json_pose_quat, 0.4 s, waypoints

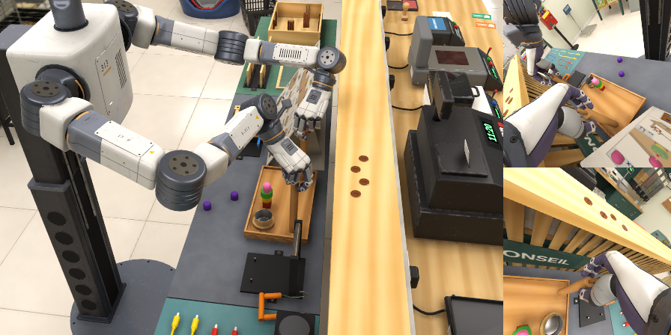R 601 -62 999, 0 0 -100, 89 -46 0, 22, tips 14 29 124, 24 66 125, 6 66 125, -10 42 56, -22 41 51. L 613 165 1000, 0 1 -100, 44 90 1, 22, tips 16 -29 124, 25 -66 125, 6 -66 125, -10 -43 56, -22 -42 51. Camera 659 -1074 1887, -13 76 -64, 99 15 -2
{"right": {"position": [0.601, -0.062, 0.999], "rotation": [0.000, -0.855, -0.519, 0.000], "gripper": 0.022, "thumb": [0.014, 0.029, 0.124], "index": [0.024, 0.066, 0.125], "middle": [0.006, 0.066, 0.125], "ring": [-0.010, 0.042, 0.056], "little": [-0.022, 0.041, 0.051]}, "left": {"position": [0.613, 0.165, 1.000], "rotation": [0.001, 0.223, 0.975, 0.004], "gripper": 0.022, "thumb": [0.016, -0.029, 0.124], "index": [0.025, -0.066, 0.125], "middle": [0.006, -0.066, 0.125], "ring": [-0.010, -0.043, 0.056], "little": [-0.022, -0.042, 0.051]}}

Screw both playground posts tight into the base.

{"right": {"position": [0.602, -0.064, 1.000], "rotation": [0.003, -0.571, -0.821, 0.003], "gripper": 0.024, "thumb": [0.015, 0.027, 0.124], "index": [0.024, 0.067, 0.125], "middle": [0.006, 0.067, 0.125], "ring": [-0.010, 0.041, 0.060], "little": [-0.022, 0.041, 0.054]}, "left": {"position": [0.610, 0.167, 1.001], "rotation": [0.002, -0.194, 0.981, 0.002], "gripper": 0.025, "thumb": [0.016, -0.027, 0.124], "index": [0.024, -0.066, 0.125], "ring": [-0.010, -0.041, 0.061], "little": [-0.021, -0.040, 0.055]}}
